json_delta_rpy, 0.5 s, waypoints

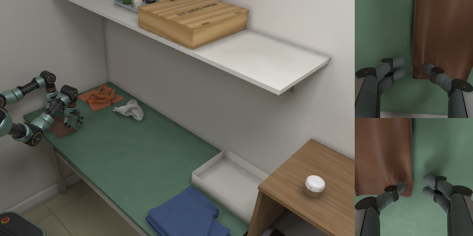R 586 -127 30, 4 7 -100, 97 -25 2, 30, tips 0 -24 145, 12 24 147, -12 23 147. L 631 57 30, 1 -8 -100, -97 25 -3, 32, tips 0 26 146, 12 -23 147, -12 -23 146. Base. Camera -521 -1411 1243, 72 39 -58, 50 -86 4

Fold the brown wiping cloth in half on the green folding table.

{"right": {"position": {"x": 0.8, "y": 0.4, "z": 15.9}, "rotation": {"roll": 0.9, "pitch": 1.2, "yaw": 0.0}, "thumb": {"thumb_x": 0.0, "thumb_y": -0.3, "thumb_z": -0.3}, "index": {"index_x": 0.0, "index_y": 0.3, "index_z": -0.2}, "middle": {"middle_x": 0.0, "middle_y": 0.2, "middle_z": 0.0}}, "left": {"position": {"x": 0.4, "y": -0.7, "z": 16.5}, "rotation": {"roll": -0.8, "pitch": 1.4, "yaw": 0.0}, "grip": 0.24, "thumb": {"thumb_x": 0.0, "thumb_y": -1.3, "thumb_z": -1.0}, "index": {"index_x": 0.0, "index_y": -0.2, "index_z": 0.2}, "middle": {"middle_x": 0.0, "middle_y": 0.2, "middle_z": 0.0}}, "base": {"forward": 0.0, "left": 0.1, "turn_left": 0.0}}
